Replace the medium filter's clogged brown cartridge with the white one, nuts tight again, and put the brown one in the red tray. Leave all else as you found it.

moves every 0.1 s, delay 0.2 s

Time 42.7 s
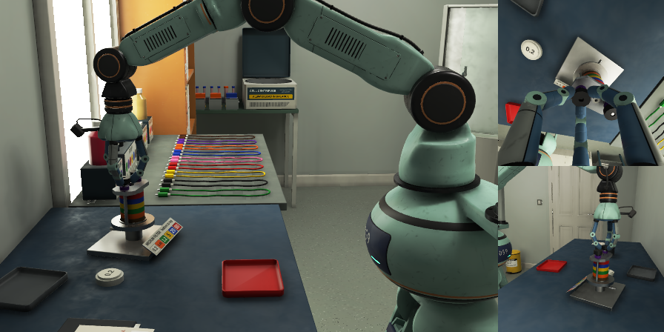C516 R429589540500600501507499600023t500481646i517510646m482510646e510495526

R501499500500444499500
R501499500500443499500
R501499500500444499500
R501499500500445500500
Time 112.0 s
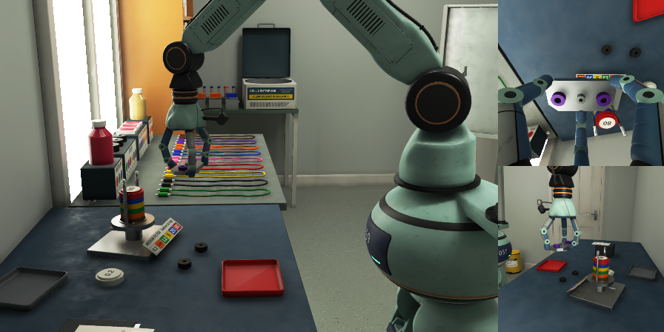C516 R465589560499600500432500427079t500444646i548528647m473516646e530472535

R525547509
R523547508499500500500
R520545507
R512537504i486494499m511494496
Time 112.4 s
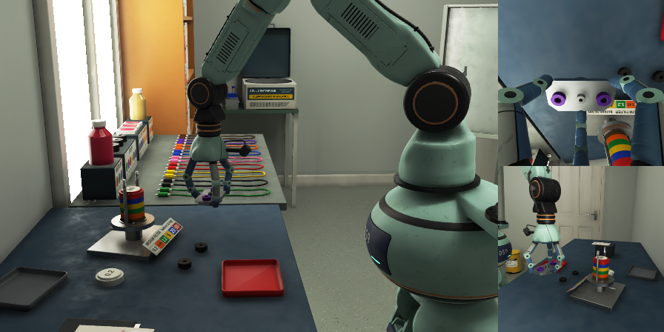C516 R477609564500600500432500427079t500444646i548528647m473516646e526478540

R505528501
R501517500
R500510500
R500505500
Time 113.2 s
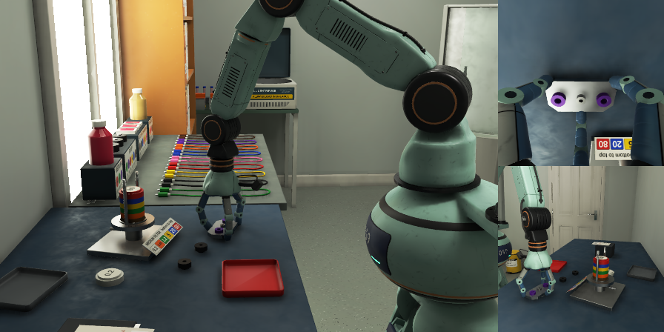C516 R483628566500600500432500427080t500445647i547529646m472517646e520489546

R500499500t500498500i502501500m498501500
R500496500t500496500i503502500m496502500
R500490500t500490500i509505500m486508500
R499481499t500489500i510505500m474514500
R496471498t500495500i506502500m478512500
R492462497t500502500i499498499m486507499
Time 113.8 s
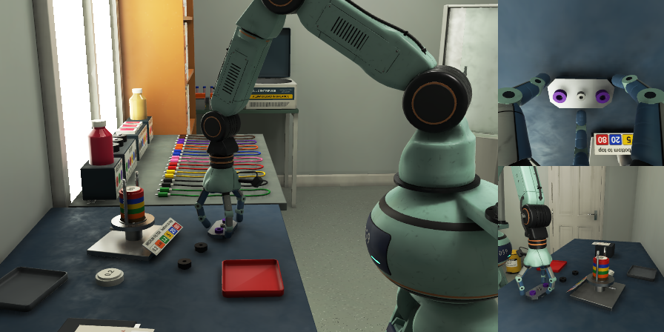C516 R483625566500600499432500427095t500438647i553532647m464521647e521487546

R484456495m496502499
R478454492t500503500i497498500
R475454491
R473454490
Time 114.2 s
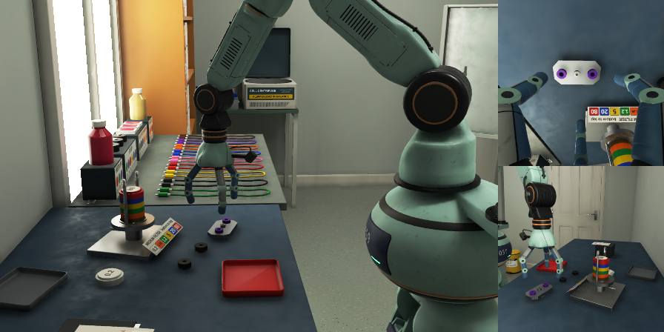C516 R478608564500600500432499427109t500437647i554532646m447531647e527478541

R469457489
R465461488
R460469486
R455477484
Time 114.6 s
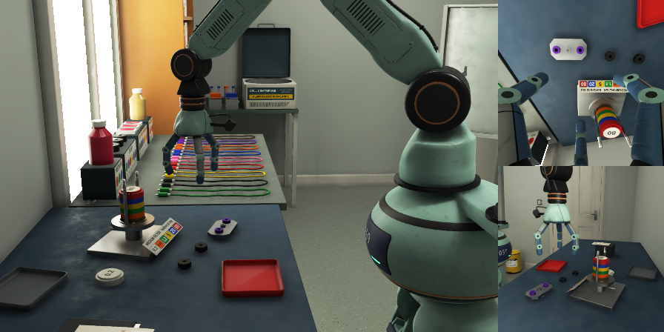C516 R465588560500600499432499427108t500438647i554531647m447531646e530472535

R451485482500500500500
R451492482
R456498484
R464503488
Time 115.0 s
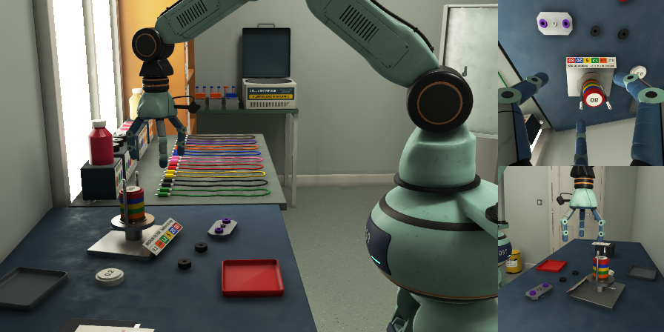C516 R445579553501600499432500427108t500438647i554531647m447531646e523479532

R477510493
R490514496
R497511499
R499506500
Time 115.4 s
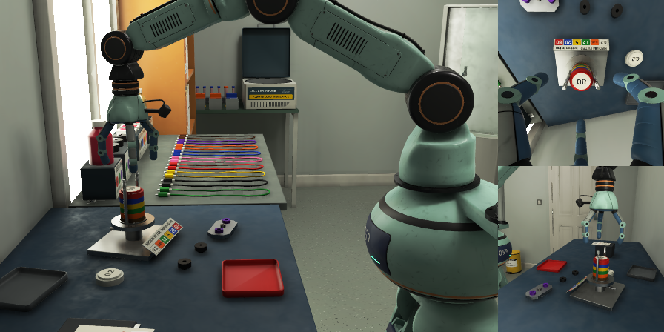C516 R432582548501600499432500427108t500438647i554531647m447531646e513492530

hold
hold
hold
R500502501t500511500i490494500m511494500
R500506501
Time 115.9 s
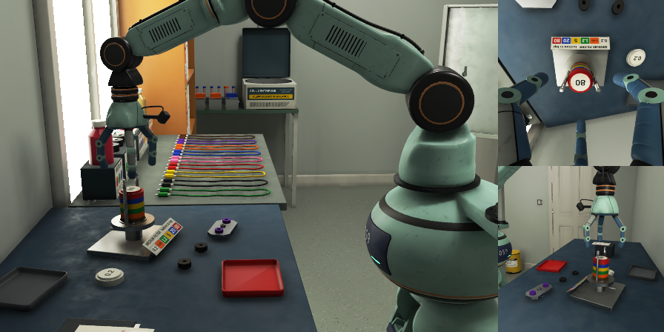C516 R431584548500600499432500427108t500438647i554531647m447531646e512494530

R500517501i490494500m511494500
R500529501501501500500t500505500i490494500m510494500
R500537500t500504500i491495500m504497500
R500539500t500505500i496497500m504497500
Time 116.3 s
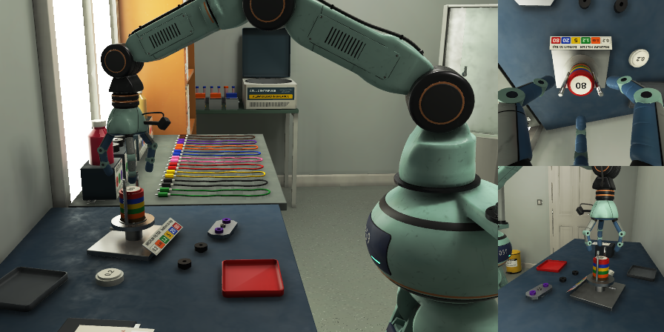C516 R431589549500600499432500427085t500448647i544525647m457525646e511495531

R500536500t500509500i496498500m504498500
R500532500t500503499i496497499m506497499
R500523500t500504500i498499500m502499500
R500513500t500503499i495497499m504498499
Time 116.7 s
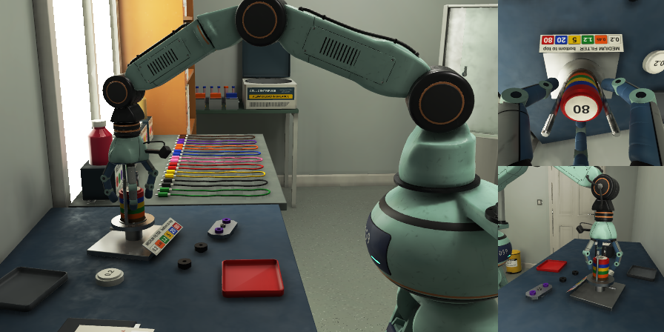C516 R431604549500600500431500427073t500454647i538522647m462522647e508503531

R500506500t500509499i490494498m510494498
R500503500t500502500i497499500m503498500
Ri503502501m497502501
Rt500497501i507504501m494504501
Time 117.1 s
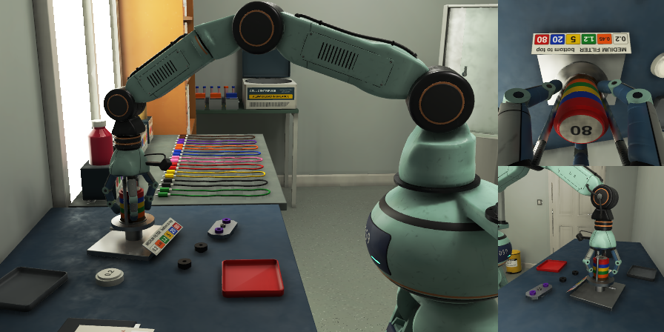C516 R431611549500600500431500427056t500461646i530517645m470517645e506506532

Ri505503501m495503501
Ri502501500m498501500
Rt500505500i496498500m504498500
Rt500505500
